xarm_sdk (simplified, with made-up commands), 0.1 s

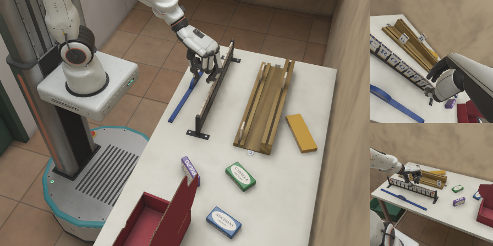R 491 147 143, 10 -24 -96, 99 10 8, 28, tips 21 42 177, 33 91 178, 9 92 178, -14 57 93, -30 55 84. Base. Camera 934 -836 1118, -31 58 -75, 89 45 -2
arm.set_servo_cartesian([491.3, 146.8, 143.1, 175.2, 14.6, 94.7])
arm.set_gripper_position(177)
arm.move_thumb(20.9, 41.7, 176.8)
arm.move_index(33.5, 91.1, 177.9)
arm.move_middle(8.9, 91.5, 177.6)
arm.move_ring(-14.2, 57.0, 93.4)
arm.move_little(-30.3, 55.0, 84.2)
base.move(0.0, 0.0, 0.0)

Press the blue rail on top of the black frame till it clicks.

arm.set_servo_cartesian([457.2, 185.7, 128.4, 176.0, 12.2, 93.4])
arm.move_thumb(20.9, 41.6, 176.9)
arm.move_index(33.5, 91.5, 178.0)
arm.move_middle(9.0, 92.3, 177.7)
arm.move_ring(-14.3, 57.8, 92.9)
arm.move_little(-29.8, 55.1, 84.3)
